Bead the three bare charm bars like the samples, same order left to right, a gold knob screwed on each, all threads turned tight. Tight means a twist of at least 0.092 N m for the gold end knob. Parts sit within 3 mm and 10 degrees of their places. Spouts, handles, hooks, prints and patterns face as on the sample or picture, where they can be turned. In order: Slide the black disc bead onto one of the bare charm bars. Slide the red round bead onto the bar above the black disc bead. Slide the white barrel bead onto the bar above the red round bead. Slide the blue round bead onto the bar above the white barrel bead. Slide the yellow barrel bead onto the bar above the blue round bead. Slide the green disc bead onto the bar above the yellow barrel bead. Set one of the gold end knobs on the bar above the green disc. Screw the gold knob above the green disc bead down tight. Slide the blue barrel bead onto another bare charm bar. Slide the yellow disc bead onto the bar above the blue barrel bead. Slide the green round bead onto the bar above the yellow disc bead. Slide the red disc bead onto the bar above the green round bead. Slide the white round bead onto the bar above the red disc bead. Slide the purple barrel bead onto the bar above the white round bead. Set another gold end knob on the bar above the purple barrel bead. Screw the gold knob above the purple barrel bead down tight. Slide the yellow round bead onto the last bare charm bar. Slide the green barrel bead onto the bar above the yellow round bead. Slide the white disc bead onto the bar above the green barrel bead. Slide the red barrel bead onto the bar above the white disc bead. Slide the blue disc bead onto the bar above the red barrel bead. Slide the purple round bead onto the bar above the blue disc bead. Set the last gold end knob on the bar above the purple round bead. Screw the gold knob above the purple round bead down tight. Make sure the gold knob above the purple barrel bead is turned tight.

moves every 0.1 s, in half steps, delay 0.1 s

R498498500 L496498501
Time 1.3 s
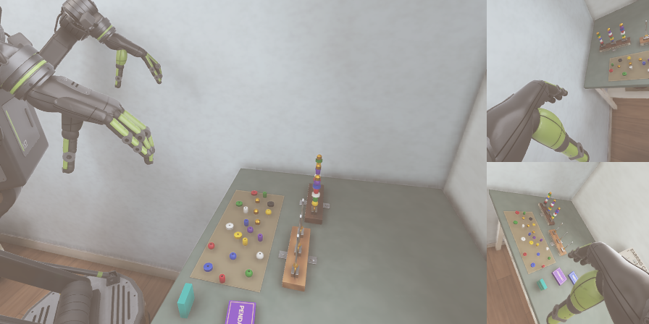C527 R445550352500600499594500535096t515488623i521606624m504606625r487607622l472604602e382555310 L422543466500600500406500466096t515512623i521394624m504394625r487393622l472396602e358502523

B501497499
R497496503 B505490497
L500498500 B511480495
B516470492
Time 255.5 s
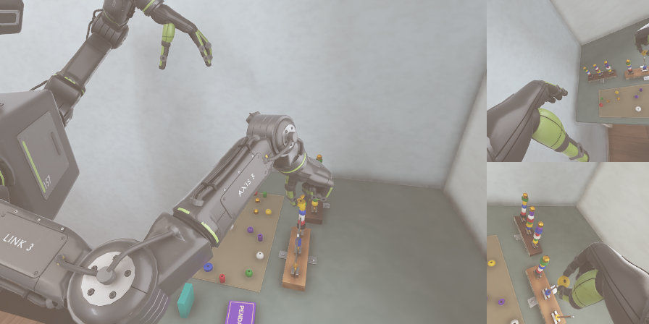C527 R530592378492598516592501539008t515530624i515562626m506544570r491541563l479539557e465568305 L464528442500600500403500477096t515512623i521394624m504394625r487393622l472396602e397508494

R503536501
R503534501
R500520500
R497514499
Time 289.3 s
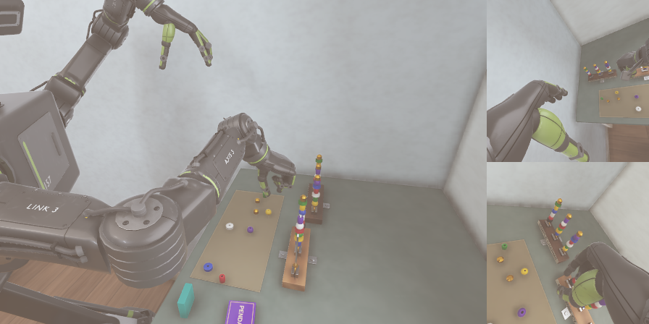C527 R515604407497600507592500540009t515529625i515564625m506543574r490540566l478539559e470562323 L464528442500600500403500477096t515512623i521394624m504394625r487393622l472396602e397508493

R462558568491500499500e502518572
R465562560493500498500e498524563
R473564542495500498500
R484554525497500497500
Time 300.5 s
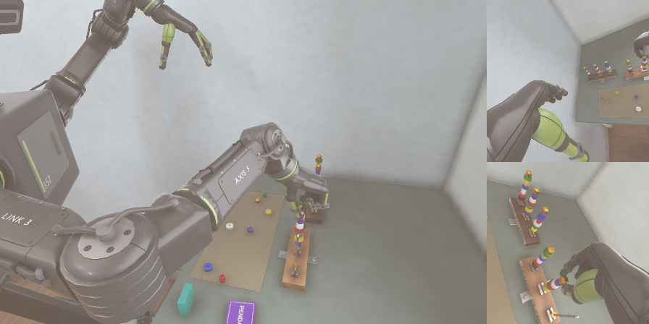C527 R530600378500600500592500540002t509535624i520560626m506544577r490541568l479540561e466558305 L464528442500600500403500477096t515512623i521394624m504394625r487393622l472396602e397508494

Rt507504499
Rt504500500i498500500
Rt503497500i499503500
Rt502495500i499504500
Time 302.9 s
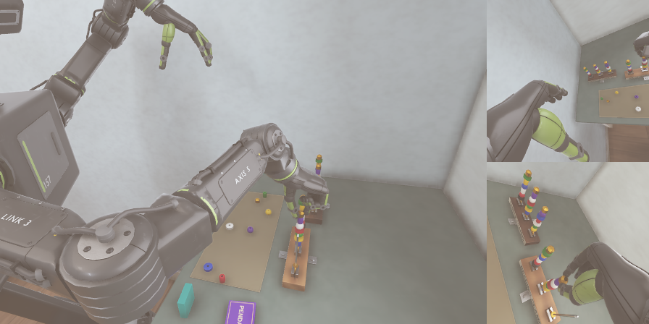C527 R530600378500600500592501540005t516533625i516562626m506544577r490541568l479540561e466558305 L464528442500600500403500477096t515512623i521394624m504394625r487393622l472396602e397508494

Rt495497500i504503500
Rt490501500i510499500
Rt486505500i512496500
Rt490507499i509494499
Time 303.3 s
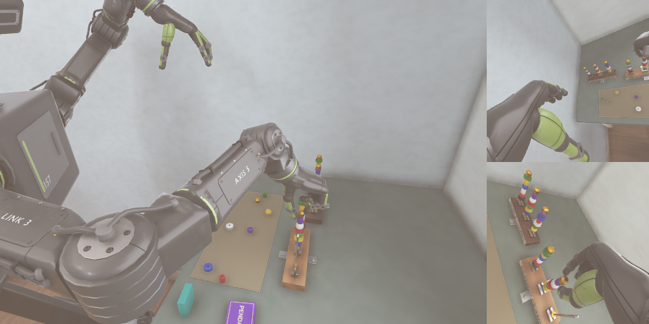C527 R530600378500600500592501540009t509530625i522564626m506544577r490541568l479540561e466558305 L464528442500600500403500477096t515512623i521394624m504394625r487393622l472396602e397508494

Rt496507499i503494499
Rt502507500i498494499
Rt505506500i496494499
Rt506504500
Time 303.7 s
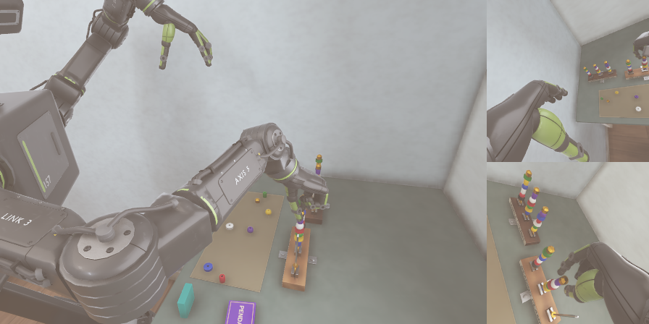C527 R530600378500600500592501540000t503539624i527557625m506544577r490541568l479540561e466558305 L464528442500600500403500477096t515512623i521394624m504394625r487393622l472396602e397508494

Rt505502500
Ri497498499
Rt506501499i496498499
Rt507500499i495499499
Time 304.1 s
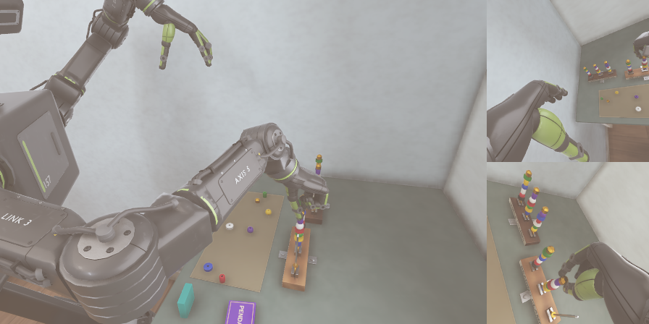C527 R530600378500600500592500540000t506538624i524558626m506544577r490541568l479540561e466558305 L464528442500600500403500477096t515512623i521394624m504394625r487393622l472396602e397508494

Rt508501499i495498499
Rt508502499i495497499
R497498499t508503499i496497499
Rt507504499i497496499
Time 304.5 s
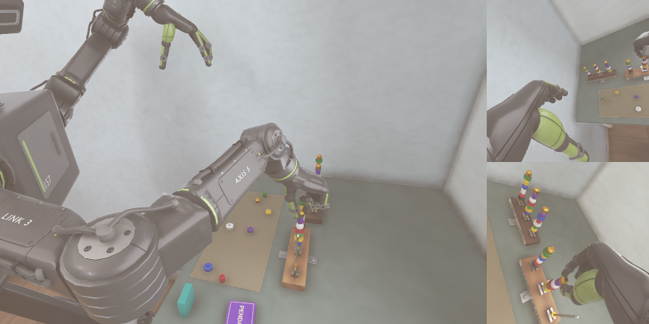C527 R530600378500600500592500540003t513534624i517561626m506544577r490541568l479540561e466558305 L464528442500600500403500477096t515512623i521394624m504394625r487393622l472396602e397508494

Rt504499500i498500500
Rt503496500i499503500
Rt501495500i499504500
Rt497497500i502503500
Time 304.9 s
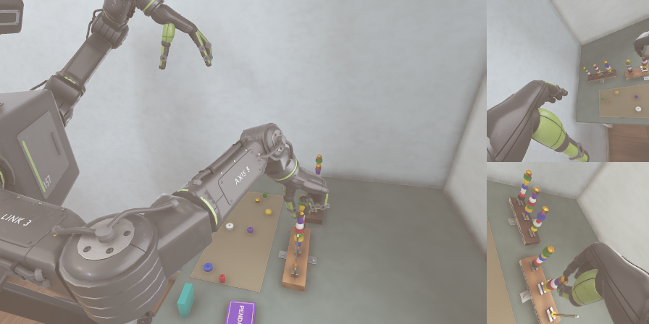C527 R530601378500600500592501540008t517531624i515564626m506544577r490541568l479540561e466558305 L464528442500600500403500477096t515512623i521394624m504394625r487393622l472396602e397508494

Rt492500500i508501500
Rt488504500i512497500
Rt488506500i511494500
Rt494507499i506494499
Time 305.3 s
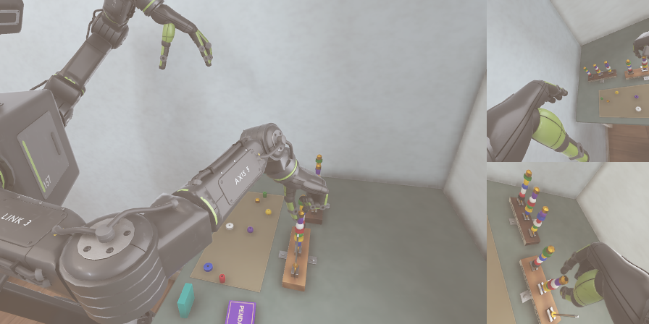C527 R530601378500600500592501540006t504533625i527562626m506544577r490541568l479540561e466558305 L464528442500600500403500477096t515512623i521394624m504394625r487393622l472396602e397508494

Rt500507500i500494499
Rt504507500i496494499
Rt505505500i496494499
Rt504502499i497497499
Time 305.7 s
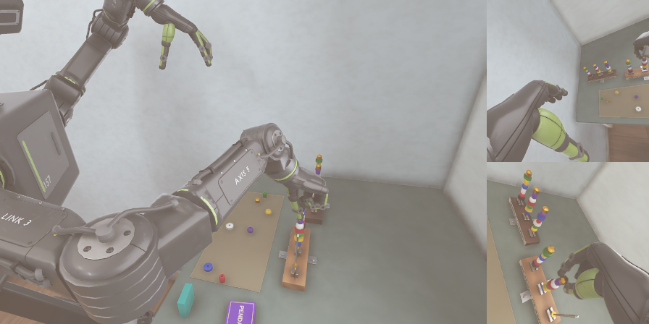C527 R530601378500600500592501540000t505539625i526557626m506544577r490541568l479540561e466558305 L464528442500600500403500477096t515512623i521394624m504394625r487393622l472396602e397508494

Rt504501499i497498499
Rt506501499i497498499
Rt507501500i496499499
Rt507501500i495498499
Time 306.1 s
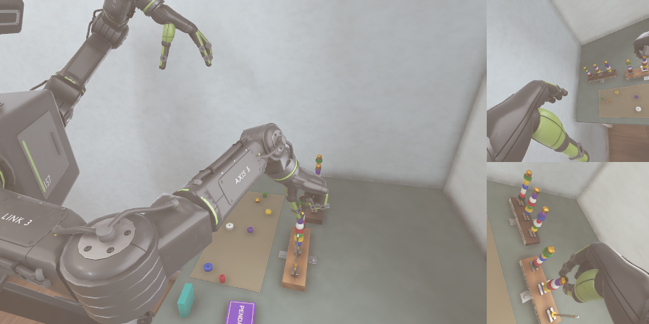C527 R530601378500600500592501540000t507537624i523558626m506544577r490541568l479540561e466558305 L464528442500600500403500477096t515512623i521394624m504394625r487393622l472396602e397508494

Rt508502499i495498499
Rt508502499i495497499
Rt508503499
hold
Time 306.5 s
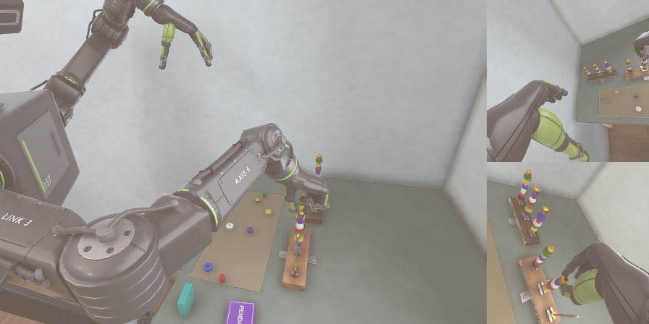C527 R531601378500600500592501540003t513534624i516561626m506544577r490541568l479540561e466558305 L464528442500600500403500477096t515512623i521394624m504394625r487393622l472396602e397508494

Rt503498500i498502500
Rt502495500i499505500
Rt500495500i500504500
Rt494497500i505502500
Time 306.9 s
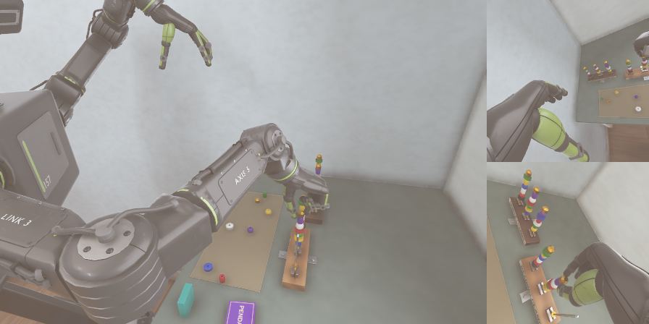C527 R530601378500600500592500540009t516530625i515565626m506544577r490541568l479540561e466558305 L464528442500600500403500477096t515512623i521394624m504394625r487393622l472396602e397508494

Rt489502500i510498500
Rt487506500i512495500
Rt491507499i508494499
Rt498507499i503494499
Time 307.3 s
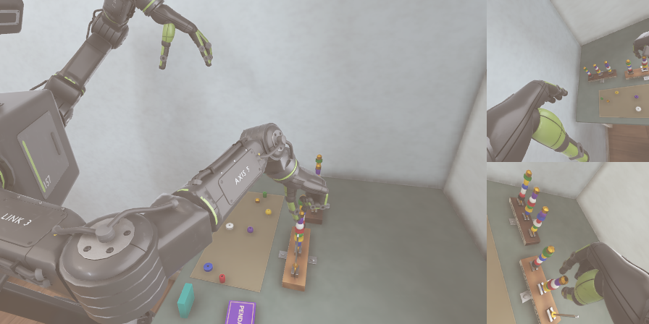C527 R530601378500600500592501540004t502534625i528561626m506544577r490541568l479540561e466558305 L464528442500600500403500477096t515512623i521394624m504394625r487393622l472396602e397508494

Rt503507499i498494499
Rt505506500i496494499
Rt505503500
Ri497498499
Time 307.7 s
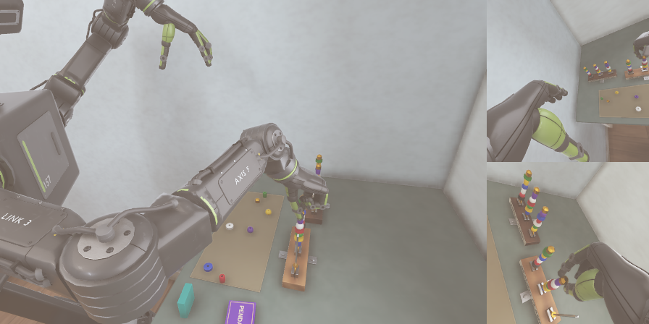C527 R530600378500600500592500540000t505539624i526557626m506544577r490541568l479540561e466558305 L464528442500600500403500477096t515512623i521394624m504394625r487393622l472396602e397508494

Rt505501500i497498499
Rt506501500i496498499
Rt507500499i495498499
Rt508501499i495498499
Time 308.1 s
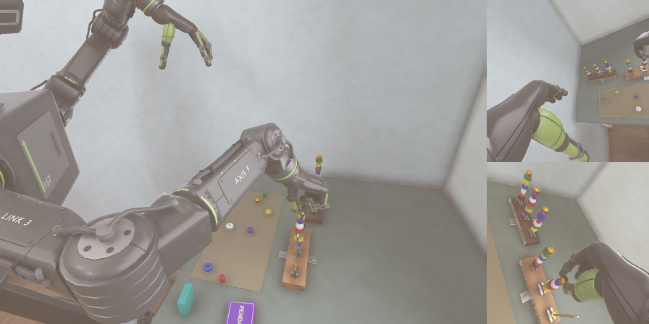C527 R530600378500600500592500540000t507537624i522559626m506544577r490541568l479540561e466558305 L464528442500600500403500477096t515512623i521394624m504394625r487393622l472396602e397508494

Rt509502499i495497499
Rt508503499i496497499
hold
Rt504499500i499501500
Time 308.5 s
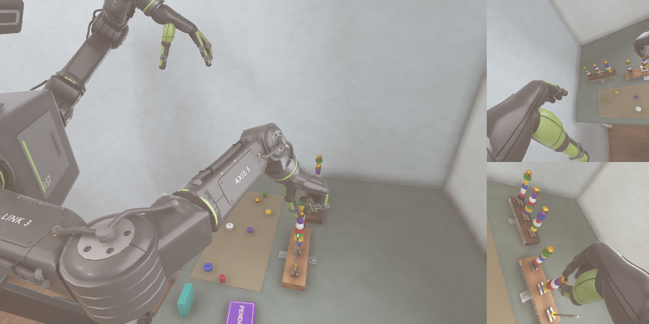C527 R530601378500600500592500540004t514534624i516561626m506544577r490541568l479540561e466558305 L464528442500600500403500477096t515512623i521394624m504394625r487393622l472396602e397508494

Rt502496500i499504500
Rt501495500i499504500
Rt497497500i503503500
Rt491500500i508500500
